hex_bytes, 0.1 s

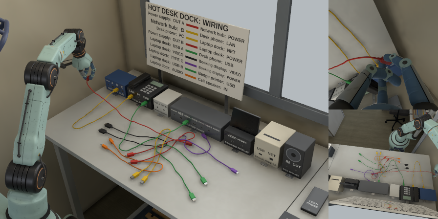R -442 1036 1755, 4 97 23, 18 -23 96, 19, tips 0 29 102, 11 3 147, -12 3 148. Base. Camera 1179, -4 58 81, 100 7 0

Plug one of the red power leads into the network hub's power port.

78A8338B28007A797CE29800800800800800800800800800800800800
